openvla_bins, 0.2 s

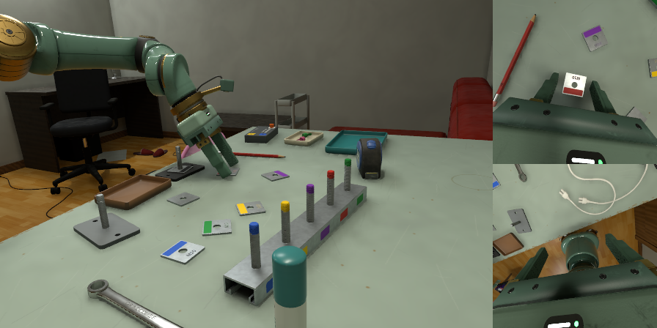R -377 -52 331, 6 95 31, -62 28 -74, 110. L -37 2 732, 54 82 18, -17 31 -94, 60. Camera 241, -6 -95 -31

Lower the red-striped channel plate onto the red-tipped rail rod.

128 128 128 128 128 128 255 128 128 128 129 128 129 47
